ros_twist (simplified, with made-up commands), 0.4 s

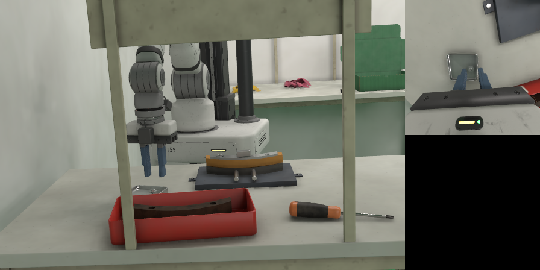R 586 73 913, -2 0 -100, -1 100 0, 26. Camera 1737 568 1255, -93 -30 -21, -29 95 -6

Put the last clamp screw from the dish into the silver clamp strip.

twist: {linear: {x: 0.015, y: -0.011, z: -0.023}, angular: {x: 0.01, y: -0.01, z: 0.20}}
gripper: {position: 0.026}
